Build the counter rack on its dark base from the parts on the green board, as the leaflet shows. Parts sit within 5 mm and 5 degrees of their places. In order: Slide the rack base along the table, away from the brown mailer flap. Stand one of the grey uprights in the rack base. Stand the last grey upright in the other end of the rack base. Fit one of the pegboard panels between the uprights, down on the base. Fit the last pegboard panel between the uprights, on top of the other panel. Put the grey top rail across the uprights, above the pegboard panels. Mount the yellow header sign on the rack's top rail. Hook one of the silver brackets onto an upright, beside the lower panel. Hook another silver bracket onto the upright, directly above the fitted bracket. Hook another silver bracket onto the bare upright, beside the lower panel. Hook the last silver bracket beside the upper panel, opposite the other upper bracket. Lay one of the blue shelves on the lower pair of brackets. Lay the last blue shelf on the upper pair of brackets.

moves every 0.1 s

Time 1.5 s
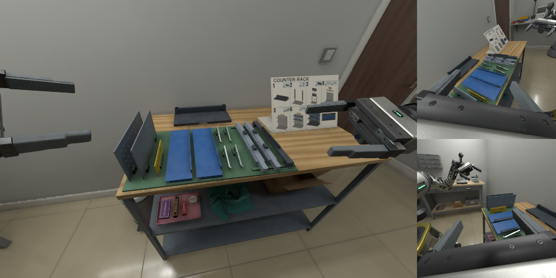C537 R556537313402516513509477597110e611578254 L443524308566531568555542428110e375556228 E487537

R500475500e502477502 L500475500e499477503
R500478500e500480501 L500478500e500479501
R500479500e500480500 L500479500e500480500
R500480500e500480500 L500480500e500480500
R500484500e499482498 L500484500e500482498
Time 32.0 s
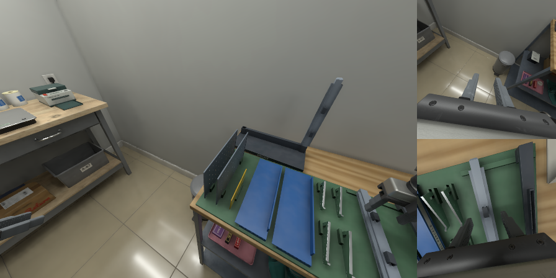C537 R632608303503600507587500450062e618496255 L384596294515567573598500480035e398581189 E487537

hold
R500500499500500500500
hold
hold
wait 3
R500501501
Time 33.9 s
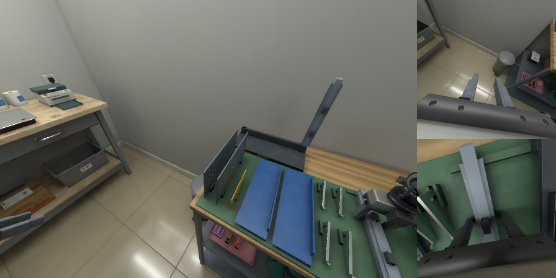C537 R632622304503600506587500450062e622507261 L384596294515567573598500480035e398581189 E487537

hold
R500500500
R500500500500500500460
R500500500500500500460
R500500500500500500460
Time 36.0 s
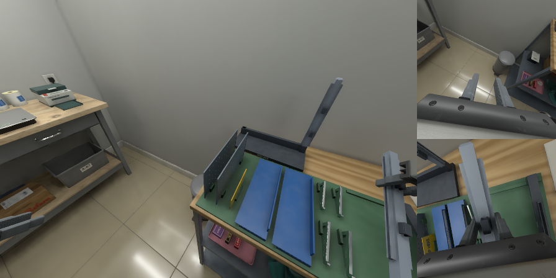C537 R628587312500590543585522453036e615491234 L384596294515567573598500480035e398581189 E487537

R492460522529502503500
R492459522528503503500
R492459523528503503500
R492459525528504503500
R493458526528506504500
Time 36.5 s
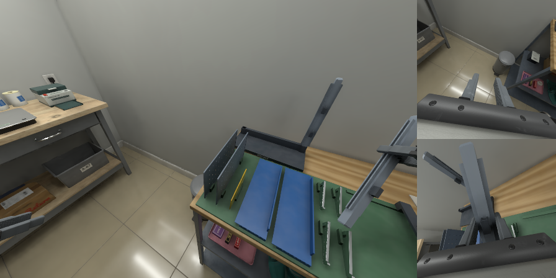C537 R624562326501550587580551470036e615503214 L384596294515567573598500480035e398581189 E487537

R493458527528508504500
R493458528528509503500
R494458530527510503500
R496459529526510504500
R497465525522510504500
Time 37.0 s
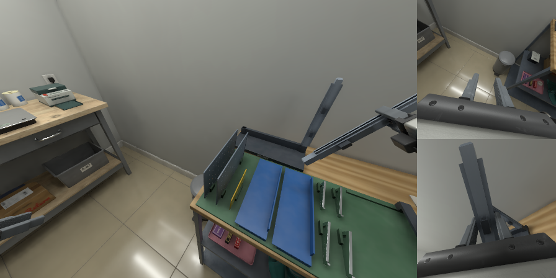C537 R621542340515506599573567485036e620508221 L384596294515567573598500480035e398581189 E487537

R498470521518509503500
R498479515513507503500
R499486509509504502500
R500493504
hold
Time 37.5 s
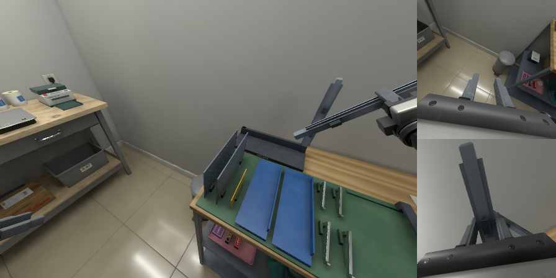C537 R620532347526486596569572492036e624513230 L384596294515567573598500480035e398581189 E487537

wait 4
R499499499
hold
hold
hold
R500500500 B500500503
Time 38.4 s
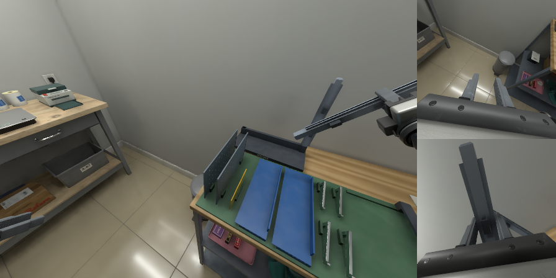C537 R620532347525486596569572492036e624512230 L384596294515567573598500480035e398581189 E487537

B500500513
B500500527
R499499501 L499500499 B500500541
R498499501 B500500553
B500500563
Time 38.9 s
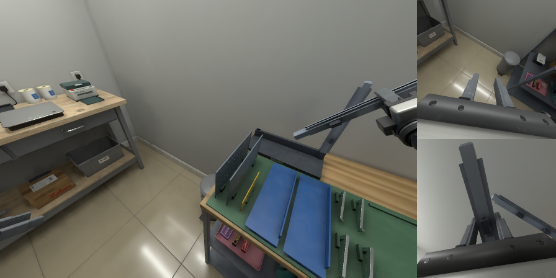C537 R620532347525486596569572492036e624513230 L384596294515567573598500480035e398581189 E487537

B500500569
R499499501 B500500572
L499500499 B500500572
B500500569
B500500563
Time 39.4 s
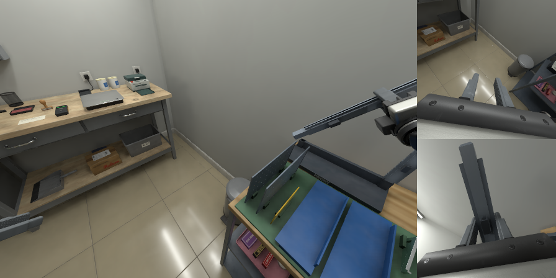C537 R619532348525486596569572492036e624513234 L383596293515567573598500480035e399581186 E487537

B500500554
R500500499 L501500501 B500500543
R501500499 B500500530
B500500516
R502499498 L501500501
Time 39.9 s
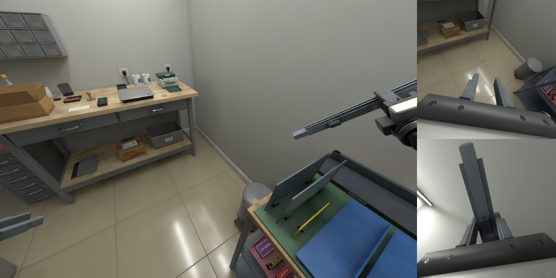C537 R620532348525486596569572492036e624513231 L384596294515567573598500480035e398581189 E487537

hold
hold
hold
hold
R509503508498505496500
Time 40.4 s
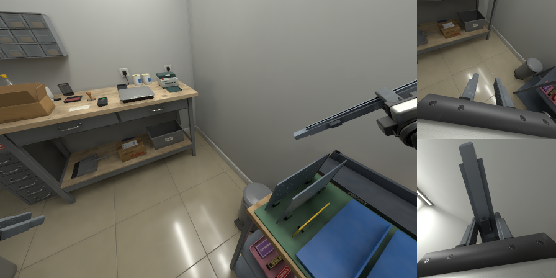C537 R620532348526486596569572491036e624512230 L384596294515567573598500480035e398581189 E487537

R519506517496511492500
R528509526494516489500
R534509530491520486500
R536507531489522485500
R534505530488522485500
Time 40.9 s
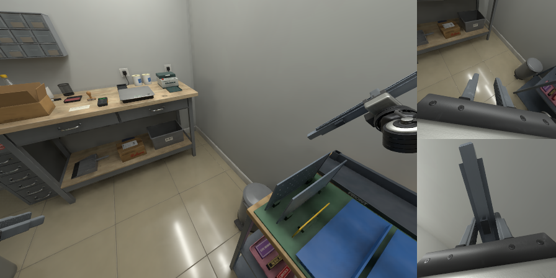C537 R637537363554490583576549456036e626518249 L384596294515567573598500480035e398581189 E487537

R531502528487522486500
R528500525486522487500
R524499520485521488500
R521497515485520489500
R516495511488517491500
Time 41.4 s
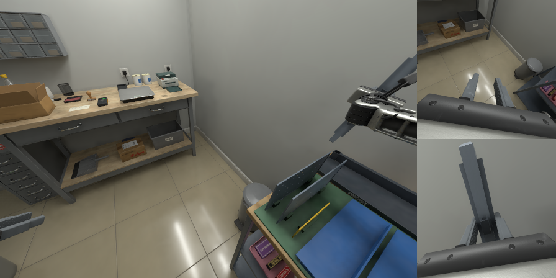C537 R650537374579494561561518423036e623535270 L384596294515567573598500480035e398581189 E487537

R512496508490513493500
R509500506492509494500
R508506504494507495500
R507518504497505497500
R506527504
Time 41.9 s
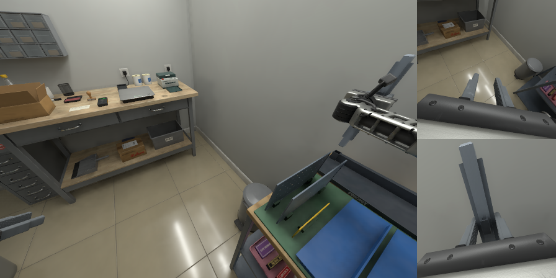C537 R656543377588493547547501412036e618543280 L384596294515567573598500480035e398581189 E487537

R504525502499501500500
R503517501499500500500
R501509500
hold
hold
hold
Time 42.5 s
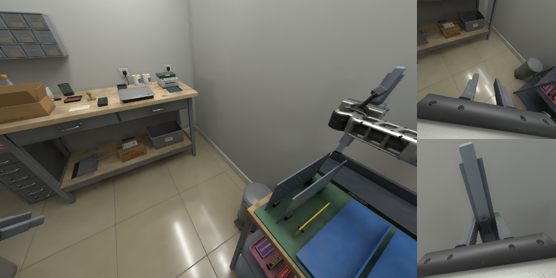C537 R657549378588494547547500412036e617545281 L384596294515567573598500480035e398581189 E487537

hold
hold
hold
R500498500
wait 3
R500500500500500499500
R499501500500501498500
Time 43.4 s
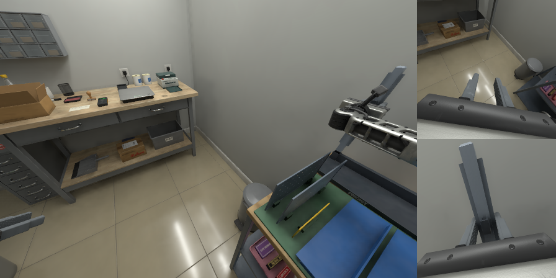C537 R657549378588493546547500412036e617545281 L384596294515567573598500480035e398581189 E487537

R499502501
R499503501
R499504500
R500505499
R500505500
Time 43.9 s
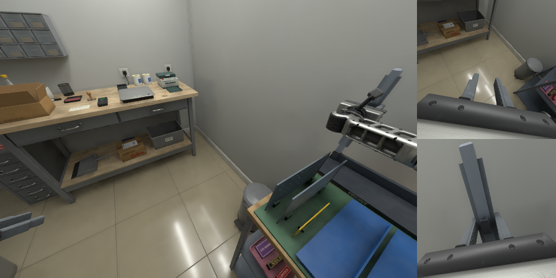C537 R656551378589492546546499411036e616546282 L384596294515567573598500480035e398581189 E487537

R500505500
R500505500
R500505500
R500504500
R500504500
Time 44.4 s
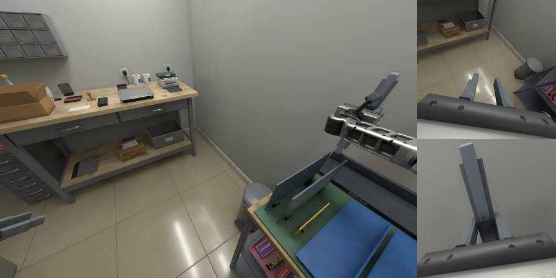C537 R656554378589492546546499411036e616547282 L384596294515567573598500480035e398581189 E487537

R500504500
R500505500
R500505500
R499505500
R500504499
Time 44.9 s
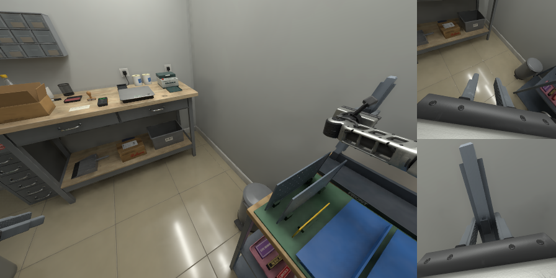C537 R656557378589492546546499411036e615548282 L384596294515567573598500480035e398581189 E487537

R500504499
R500504500e500497500
R500505500
R500504500
R500504500
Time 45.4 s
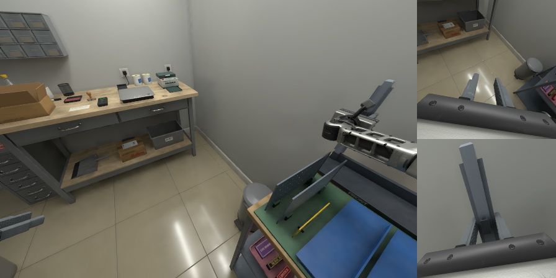C537 R656560378589492546546500411036e615548283 L384596294515567573598500480035e398581189 E487537

R500504500
R500503499
R500502500
R500502500
hold
hold
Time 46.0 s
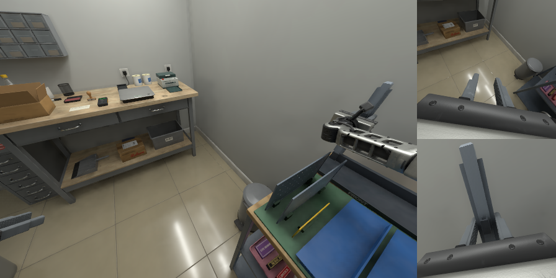C537 R657561378589492546546500411036e615549283 L384596294515567573598500480035e398581189 E487537

E492498
E468492
E436484
E407477
E393474
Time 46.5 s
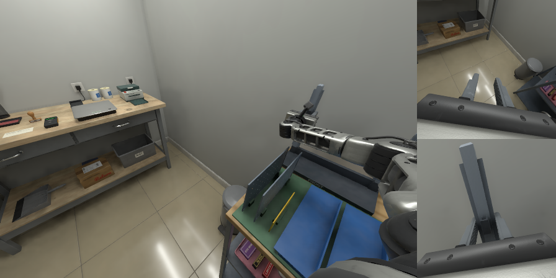C533 R609562415573492568569500427036e596550312 L371597259494567574600500508035e413583162 E471533

E399475
E424481
hold
hold
hold
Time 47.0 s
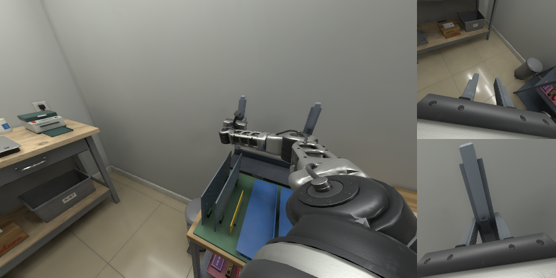C528 R544564439547492588588500453036e564552338 L368599215471567569592500539035e439585137 E452528

hold
hold
hold
hold
R500500500500500500500
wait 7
R500500500500500500522
hold
hold
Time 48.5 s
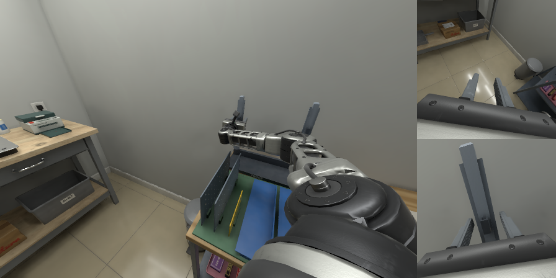C528 R544564439547492588588500453058e564552338 L368599215471567569592500539035e439585137 E452528

hold
hold
hold
R499500498
R494500490
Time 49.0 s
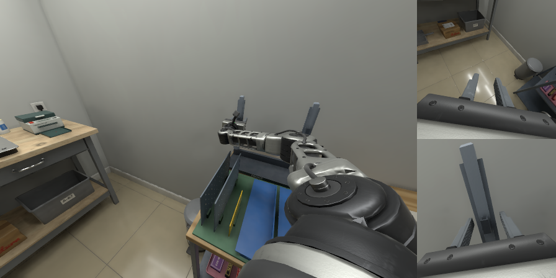C528 R543564439547492588588500453058e564552338 L368599215471567569592500539035e439585137 E452528

R488499479
R482498466
R479498457498500501500
R483502453493499504500
R488509451487498508500
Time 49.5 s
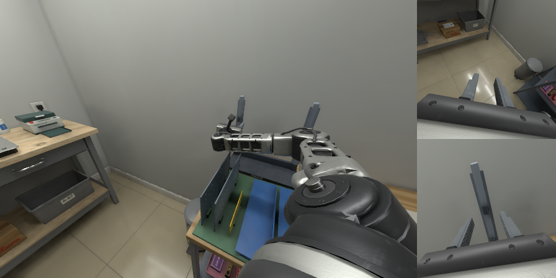C528 R534564417545500589589500455058e570549335 L368599215471567569592500539035e440585137 E452528

R492514448482498511500
R493517445480499512500
R492518444478499512500
R491518444478500511500
R490518443478500510500
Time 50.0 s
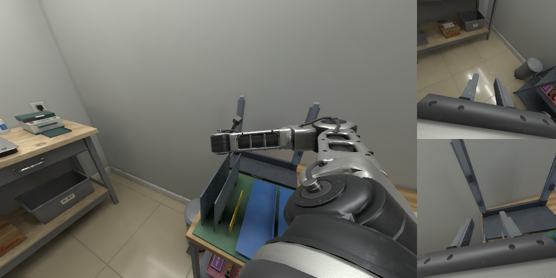C528 R530574387539542582590502457058e578539331 L368599215471567569592500539035e439585137 E452528

R490518445479500510500
R491516452481500508500
R493513460484500506500
R495509472489500505500
R497505482493500503500
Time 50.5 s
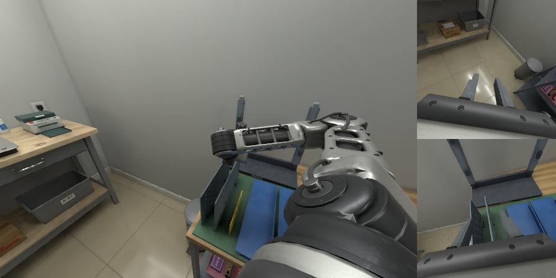C528 R526580366531567567590500457058e581536330 L368599215471567569592500539035e439585137 E452528

R498503491496500502500
hold
hold
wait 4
R499501501
hold
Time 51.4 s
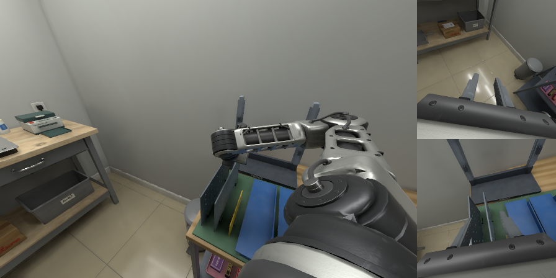C528 R526581365531569565590500457058e581536330 L368599215471567569592500539035e439585137 E452528

hold
hold
R502509503500500500472
R503518507500500499500
R504521510
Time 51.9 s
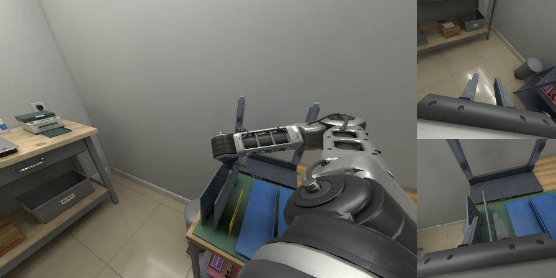C528 R526586367531569565590499457030e581536330 L368599215471567569592500539035e439585137 E452528

R504521510
R505521509
R505521509
R503516507
R502511505
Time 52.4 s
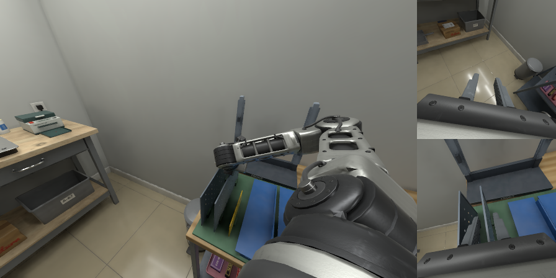C528 R529596371531569565590500457030e580537330 L368599215471567569592500539035e439585137 E452528

R501506503
hold
R502504502
hold
R502503502501500499470
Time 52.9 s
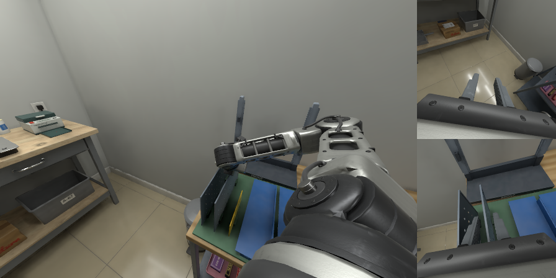C528 R528596372531570564590500457030e581537330 L368599215471567569592500539035e440585137 E452528

hold
hold
hold
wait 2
R501488502
R501473502
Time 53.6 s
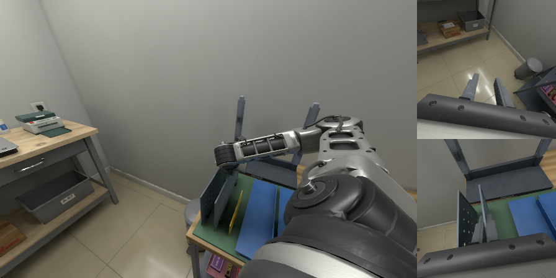C528 R529595372531570565590499457004e581537330 L368599215471567569592500539035e439585137 E452528

R502459501501501500500
R507451500500504500500
R519451501499510500500
R532454502499516500500e513485488
R540454503500520500500
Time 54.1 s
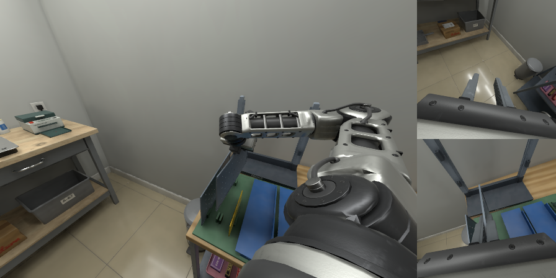C528 R537571372540570559583499445004e586529325 L368599215471567569592500539035e439585137 E452528

R544453503500521500500
R544453503499520500500e510483486
R544453504499520500500e508472484
R543453504499519500500e505464482
R541453504500517500500e502458479
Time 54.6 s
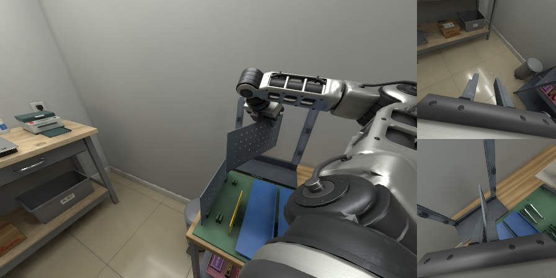C528 R561545375559571539557498418004e590515317 L368599215471567569592500539035e439585137 E452528

R536458503500514500500e498456478
R530465503500511500500e493458479
R521474503501508500500e492467483
R513483502501505500500e493478489
R507492501e496489494
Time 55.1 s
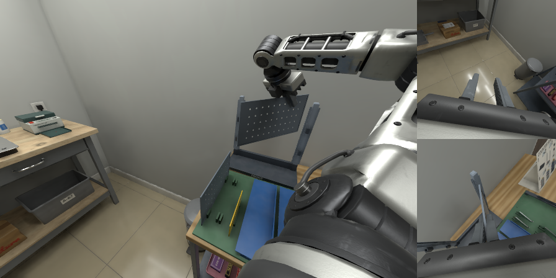C528 R575529376565570528541498409004e587496308 L368599215471567569592500539035e439585137 E452528

hold
hold
hold
R499500499499500501500 B500500501
B503500507
R500499500 B508500519
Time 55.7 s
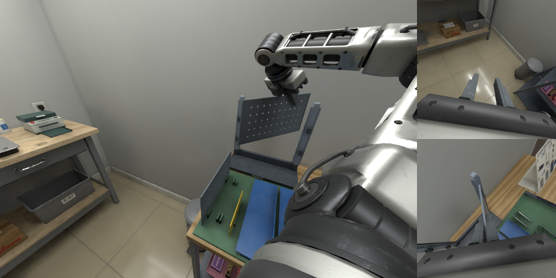C528 R576528376566571527540498408004e586495308 L368599215471567569592500539035e439585137 E452528

R498499501 B513500533
L499501500 B518501546
R498500500 L500501499 B522501557
R498499500 B526502565
L499501499 B528502570
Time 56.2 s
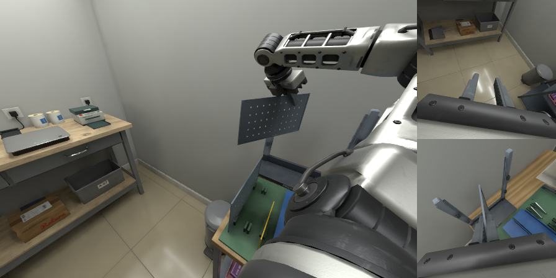C528 R576528377566571527540498408004e586495307 L368599215471567569592500539035e439585137 E452528

B529502572
R499499499 B528502573
B527502570
B525501565
B522501557
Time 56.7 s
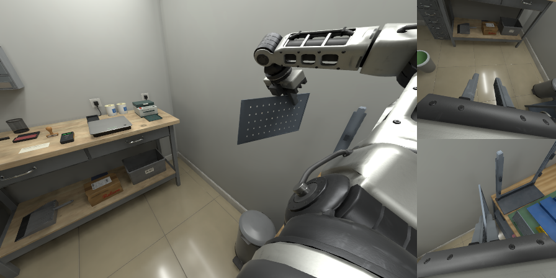C528 R576528377566570527540498408004e587495307 L368599214471567569592500539035e440585137 E452528

B518501546
L501499500 B514501534
R501499498 B508500521
R502500499 L500500501 B503500507
R503500498 B503500495
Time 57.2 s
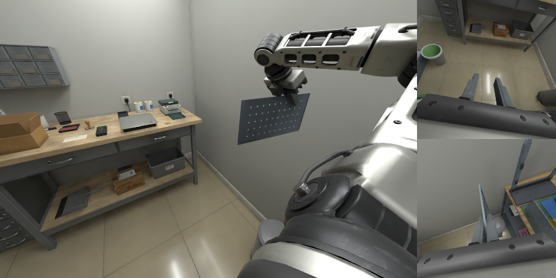C528 R576528377566570527540498408004e587495307 L368599215471567569592500539035e440585137 E452528

R502499499 B508500486
R499499500500500501500 B514499477
L499500502 B520499468
R500500500 B526499459
L500500501 B530499452
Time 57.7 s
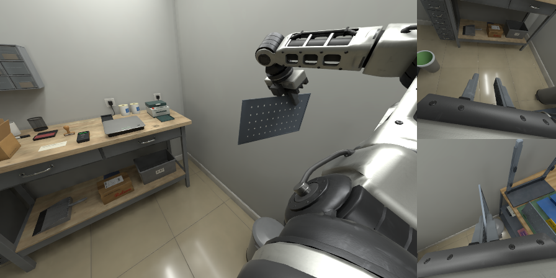C528 R576528376565571527540498408004e587496307 L368599215471567569592500539035e436585139 E452528

R500499500 B534499445
B538498438
B542497432
L500500501 B544497428
R500500500 B546497424
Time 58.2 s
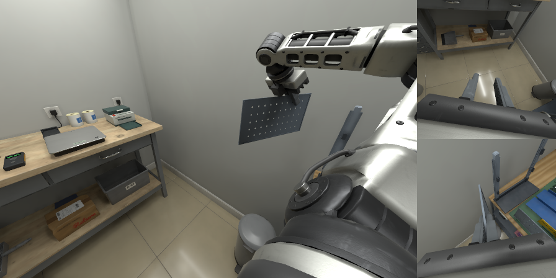C528 R577528376565571527540498408004e588496306 L368599215471567569592500539035e435585141 E452528

B548496421
B549496420
L500500501 B549496420
B549497420
R500499499500501500500 B548497421
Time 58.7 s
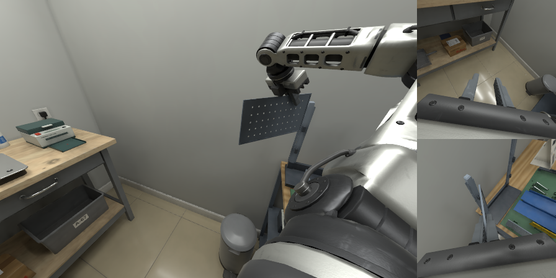C528 R577528376565571527540498408004e587496306 L368599216471567569592500539035e439584137 E452528

B546497424
B544497428
B541497433
B537497438
B533498445
